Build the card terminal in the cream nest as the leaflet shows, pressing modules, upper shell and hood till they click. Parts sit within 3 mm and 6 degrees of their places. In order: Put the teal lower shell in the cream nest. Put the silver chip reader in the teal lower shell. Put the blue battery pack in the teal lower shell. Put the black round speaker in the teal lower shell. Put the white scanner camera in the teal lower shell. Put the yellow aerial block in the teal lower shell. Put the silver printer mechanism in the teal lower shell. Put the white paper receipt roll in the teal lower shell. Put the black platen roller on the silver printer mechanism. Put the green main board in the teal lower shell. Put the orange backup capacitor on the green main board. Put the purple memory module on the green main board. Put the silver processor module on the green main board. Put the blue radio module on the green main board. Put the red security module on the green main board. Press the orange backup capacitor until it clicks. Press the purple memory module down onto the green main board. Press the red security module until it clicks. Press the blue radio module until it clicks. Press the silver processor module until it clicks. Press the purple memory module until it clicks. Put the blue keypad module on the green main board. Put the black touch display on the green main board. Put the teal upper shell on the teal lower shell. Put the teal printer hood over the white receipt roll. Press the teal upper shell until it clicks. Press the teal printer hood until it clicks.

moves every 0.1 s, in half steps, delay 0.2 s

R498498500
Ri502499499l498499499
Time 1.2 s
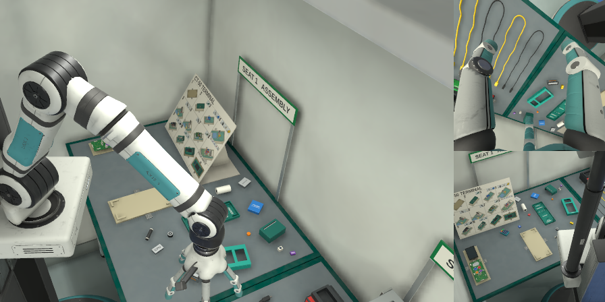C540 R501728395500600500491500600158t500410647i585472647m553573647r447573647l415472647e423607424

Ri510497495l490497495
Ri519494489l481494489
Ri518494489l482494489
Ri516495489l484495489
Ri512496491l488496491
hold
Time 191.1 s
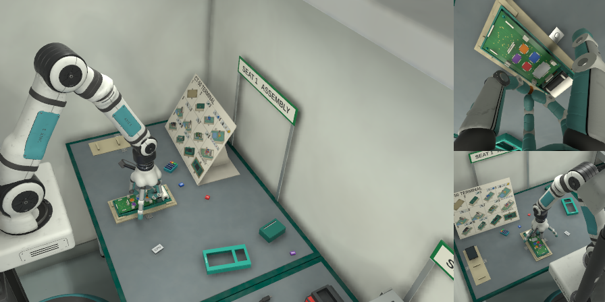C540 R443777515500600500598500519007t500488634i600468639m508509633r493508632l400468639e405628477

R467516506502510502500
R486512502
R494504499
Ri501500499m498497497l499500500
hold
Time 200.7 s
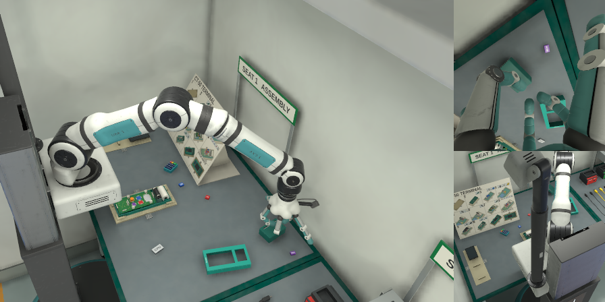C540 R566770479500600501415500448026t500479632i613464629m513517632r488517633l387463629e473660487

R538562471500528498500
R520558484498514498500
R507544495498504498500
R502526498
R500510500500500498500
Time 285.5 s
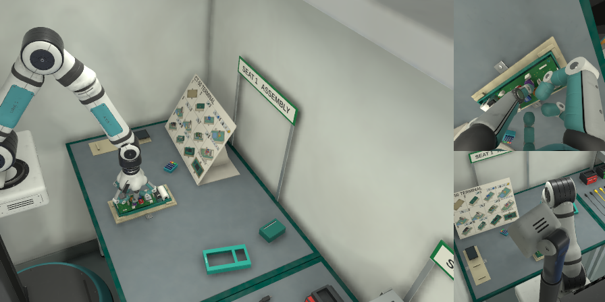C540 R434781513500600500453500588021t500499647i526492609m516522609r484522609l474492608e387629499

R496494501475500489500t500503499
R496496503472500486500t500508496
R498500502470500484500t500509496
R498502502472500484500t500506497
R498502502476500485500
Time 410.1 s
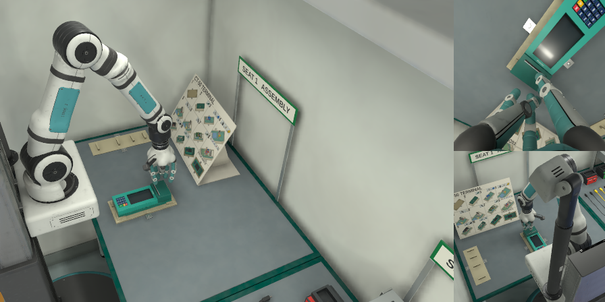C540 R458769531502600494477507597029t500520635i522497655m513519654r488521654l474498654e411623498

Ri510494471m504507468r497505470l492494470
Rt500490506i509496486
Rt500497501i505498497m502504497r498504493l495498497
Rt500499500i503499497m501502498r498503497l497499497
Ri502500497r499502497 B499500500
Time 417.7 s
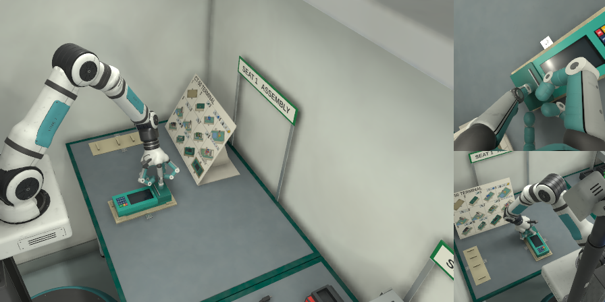C540 R456778529523588458459548578020t500499647i526492608m516522608r484522608l475492609e406642506

R497452496504500503500
R493446493508500503500
R489454491513500506500
R487464490521500511500
R483472488524500513500
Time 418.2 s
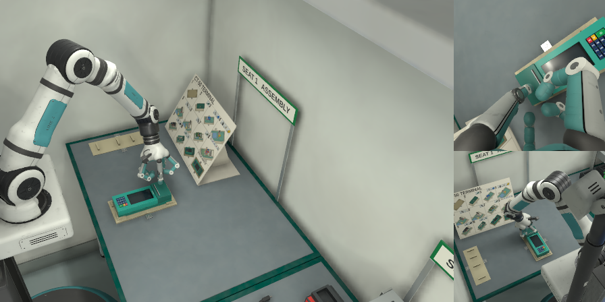C540 R455770529521589461458545579020t500500647i526492608m516522608r484522608l475492609e403636500

R484474486524500513500
R484474486522500513500
R483476488522500513500
R483476488524500513500
R484476486523500511500
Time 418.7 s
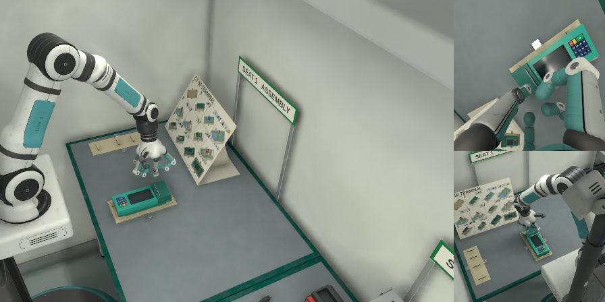C540 R451763527512597478454525585020t500500647i526492608m516522608r484522608l475492609e398627487

R485480488519500511500
R491486491515500508500
R497492496
hold
hold
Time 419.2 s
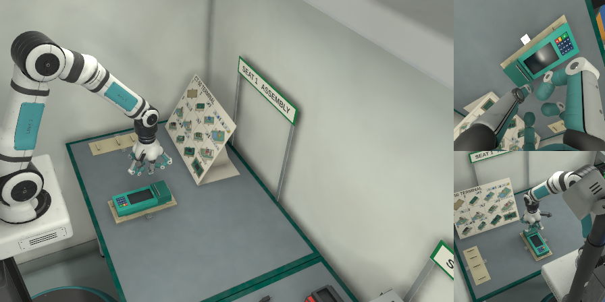C540 R447757525501600499453501588020t500500647i526492608m516522608r484522608l475492609e394622477

hold
Rt500499500
R499498496t500487505i503498511m502503511r498503511l496499511
Rt500457510i519493531m512516531r488516531l481494531
Rt500434506i544485537m527538537r473537537l456486537
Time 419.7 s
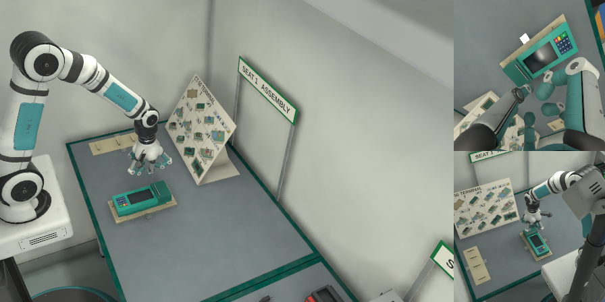C540 R447756525500600500453500588020t500499647i526492609m516522609r484522609l475492609e393622477

Rt500427495i553483526m533545526r467545526l447483526
Rt500450490i538488509m523532509r476532509l462487509
Ri521493499m513518499r487518499l478493499
hold
hold
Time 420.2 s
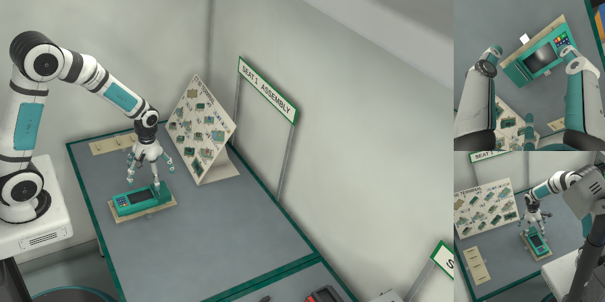C540 R447756525500600500453500588152t500415649i580474648m549568648r451568648l421474648e393622476

hold
hold
hold
hold
hold
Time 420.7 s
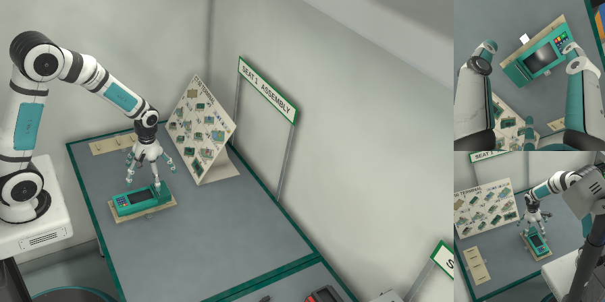C540 R447756525500600500453500588158t500410646i585472647m553573647r448572647l414472647e393622476

hold
hold
hold
hold
hold
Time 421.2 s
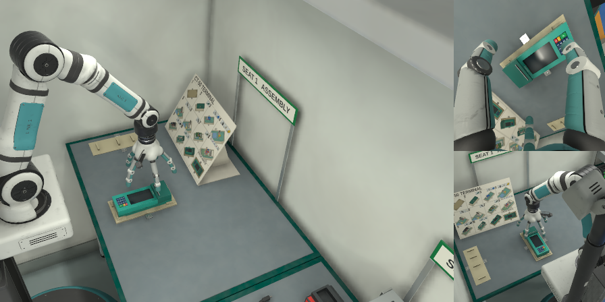C540 R447756525500600500453500588158t500410646i585472647m553573647r448572647l414472647e393622476

hold
hold
hold
hold
hold
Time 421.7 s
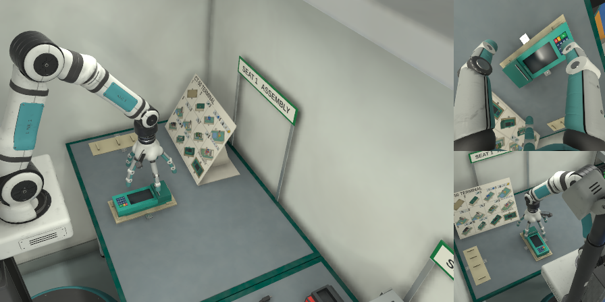C540 R447756525500600500453500588158t500410646i585472647m553573647r448572647l414472647e393622476

done
